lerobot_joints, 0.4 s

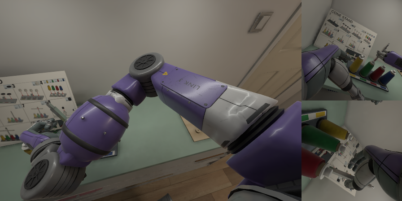R joints 114 -1 -110 113 1 -92 27, 486 148 186, 92 -28 -27, 29 96 1, 32, tips 15 23 124, 24 70 125, 7 71 126, -10 40 66. L joints 136 119 -119 104 147 -55 -16, 337 394 176, 6 -86 -50, -100 -7 0, 96, tips 15 12 123, 21 -106 124, 4 -106 125, -13 -107 122. Torso joints 409. Base. Head -29 46. Camera 165 -39 491, 61 -34 -72, -48 -87 0
{"right_j1.pos": 113.6, "right_j2.pos": -1.5, "right_j3.pos": -109.5, "right_j4.pos": 113.1, "right_j5.pos": 1.4, "right_j6.pos": -92.2, "right_j7.pos": 27.1, "right_grip.pos": 33, "right_thumb_x.pos": 15.0, "right_thumb_y.pos": 23.3, "right_thumb_z.pos": 124.4, "right_index_x.pos": 23.9, "right_index_y.pos": 70.0, "right_index_z.pos": 125.3, "right_middle_x.pos": 6.6, "right_middle_y.pos": 70.6, "right_middle_z.pos": 125.6, "right_ring_x.pos": -9.9, "right_ring_y.pos": 40.4, "right_ring_z.pos": 65.8, "left_j1.pos": 135.7, "left_j2.pos": 119.4, "left_j3.pos": -118.7, "left_j4.pos": 104.3, "left_j5.pos": 146.9, "left_j6.pos": -55.4, "left_j7.pos": -15.7, "left_grip.pos": 100, "left_thumb_x.pos": 15.0, "left_thumb_y.pos": 12.0, "left_thumb_z.pos": 123.1, "left_index_x.pos": 21.1, "left_index_y.pos": -105.7, "left_index_z.pos": 124.2, "left_middle_x.pos": 4.0, "left_middle_y.pos": -106.2, "left_middle_z.pos": 125.3, "left_ring_x.pos": -12.5, "left_ring_y.pos": -106.9, "left_ring_z.pos": 121.6, "t1.pos": 409.0, "forward.pos": 0.0, "left.pos": 0.0, "turn_left.pos": 0.0, "pan.pos": -29.0, "tilt.pos": 45.8}

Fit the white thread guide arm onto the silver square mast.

{"right_j1.pos": 109.0, "right_j2.pos": -2.3, "right_j3.pos": -102.4, "right_j4.pos": 116.2, "right_j5.pos": 0.0, "right_j6.pos": -97.6, "right_j7.pos": 18.7, "right_grip.pos": 33, "right_thumb_x.pos": 14.7, "right_thumb_y.pos": 23.0, "right_thumb_z.pos": 124.3, "right_index_x.pos": 23.9, "right_index_y.pos": 70.1, "right_index_z.pos": 125.3, "right_middle_x.pos": 6.7, "right_middle_y.pos": 70.7, "right_middle_z.pos": 125.5, "right_ring_x.pos": -9.9, "right_ring_y.pos": 40.4, "right_ring_z.pos": 65.9, "left_j1.pos": 135.7, "left_j2.pos": 119.4, "left_j3.pos": -118.7, "left_j4.pos": 104.3, "left_j5.pos": 146.9, "left_j6.pos": -55.4, "left_j7.pos": -15.7, "left_grip.pos": 100, "left_thumb_x.pos": 15.0, "left_thumb_y.pos": 12.0, "left_thumb_z.pos": 123.1, "left_index_x.pos": 21.1, "left_index_y.pos": -105.7, "left_index_z.pos": 124.2, "left_middle_x.pos": 4.0, "left_middle_y.pos": -106.2, "left_middle_z.pos": 125.3, "left_ring_x.pos": -12.5, "left_ring_y.pos": -106.9, "left_ring_z.pos": 121.6, "t1.pos": 409.0, "forward.pos": -0.2, "left.pos": -0.1, "turn_left.pos": 0.0, "pan.pos": -28.8, "tilt.pos": 45.8}
